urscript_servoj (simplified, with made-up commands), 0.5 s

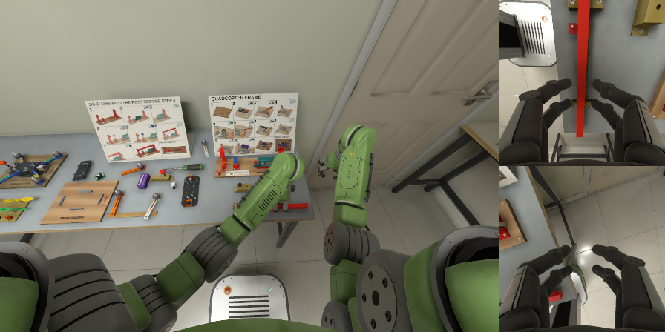R joints 20 -17 82 44 139 120 -135, 524 -356 112, 19 -7 -98, -27 -96 1, 32, tips 19 -24 147, 18 24 147, -18 24 147, -18 -24 146. L joints -44 0 56 50 130 134 -6, 417 -125 59, 1 0 -100, 100 0 1, 30, tips 18 23 146, 18 -23 147, -18 -23 147, -18 23 147. Torso joints 726. Base. Head -2 54. Camera 106 -4 744, 59 -2 -81, -3 -100 0
right: servoj([0.3420, -0.2989, 1.4394, 0.7616, 2.4255, 2.0986, -2.3561])
right: rq_move(191)
right: set_thumb([0.019, -0.024, 0.147])
right: set_index([0.018, 0.024, 0.147])
right: set_middle([-0.018, 0.024, 0.147])
right: set_ring([-0.018, -0.024, 0.146])
left: servoj([-0.7681, 0.0002, 0.9836, 0.8696, 2.2659, 2.3435, -0.1020])
left: rq_move(194)
left: set_thumb([0.018, 0.023, 0.146])
left: set_index([0.018, -0.023, 0.147])
left: set_middle([-0.018, -0.023, 0.147])
left: set_ring([-0.018, 0.023, 0.147])
set_torso([0.726])
set_base([0.000, 0.000, 0.0000])
set_head([-0.0300, 0.9379])

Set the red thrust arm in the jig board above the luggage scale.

right: set_thumb([0.019, -0.024, 0.146])
right: set_index([0.018, 0.023, 0.147])
right: set_ring([-0.018, -0.023, 0.146])
left: servoj([-0.7553, -0.0004, 0.8921, 0.8986, 2.3468, 2.2405, -0.0520])
left: set_index([0.018, -0.024, 0.147])
left: set_middle([-0.018, -0.024, 0.147])
left: set_ring([-0.018, 0.024, 0.147])
